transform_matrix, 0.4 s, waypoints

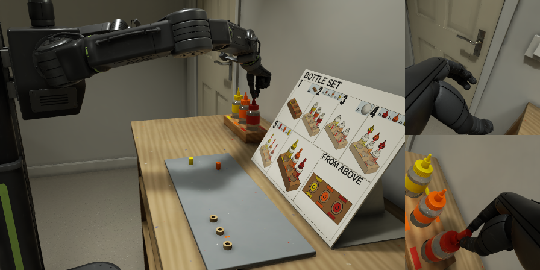R 662 -163 159, 3 0 -100, 92 39 3, 1, tips 13 29 105, 13 48 106, 6 37 57, -8 35 50, -18 34 45. L 520 331 252, 55 -56 -61, -72 -70 0, 57, tips 12 -5 104, 20 -74 105, 5 -74 105, -8 -34 55, -18 -33 50. Base. Camera 3 -1088 406, 42 85 -33, 89 -45 0
right matrix: -0.385 0.922 0.031 0.662 0.923 0.386 0.002 -0.163 -0.010 0.029 -1.000 0.159; gripper: 0.001; thumb: 0.013 0.029 0.105; index: 0.013 0.048 0.106; middle: 0.006 0.037 0.057; ring: -0.008 0.035 0.050; little: -0.018 0.034 0.045
left matrix: 0.426 -0.715 0.554 0.520 -0.438 -0.699 -0.565 0.331 0.791 -0.002 -0.611 0.252; gripper: 0.057; thumb: 0.012 -0.005 0.104; index: 0.020 -0.074 0.105; middle: 0.005 -0.074 0.105; ring: -0.008 -0.034 0.055; little: -0.018 -0.033 0.050
base: 0.000 0.000 0.000

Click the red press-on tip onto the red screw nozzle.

right matrix: -0.385 0.922 0.031 0.662 0.923 0.385 0.002 -0.163 -0.011 0.030 -1.000 0.155; gripper: 0.000; thumb: 0.013 0.035 0.104; index: 0.015 0.041 0.104; ring: -0.008 0.034 0.050
left matrix: 0.426 -0.713 0.557 0.520 -0.438 -0.701 -0.563 0.331 0.792 -0.004 -0.611 0.252
